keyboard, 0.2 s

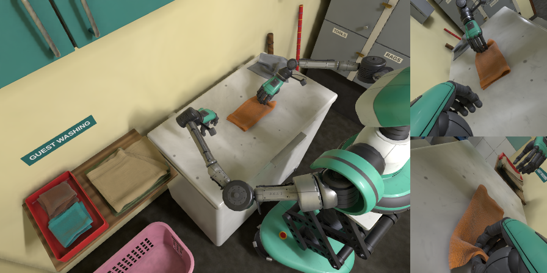R 281 1040 922, -16 99 4, -76 -10 -64, 8, tips 17 44 118, 20 65 123, 4 69 123, -13 73 122, -28 75 109. L -21 928 674, -1 100 7, -61 5 -79, 54, tips 15 -12 124, 21 -82 125, 4 -82 125, -12 -82 122, -28 -85 109. Base. Camera 1906, -3 83 56, 100 4 0

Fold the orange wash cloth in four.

R> x8 thumb -1 -1 2 index 1 -3 -1 middle 0 -4 -1 ring 0 -6 0 little 0 -6 0
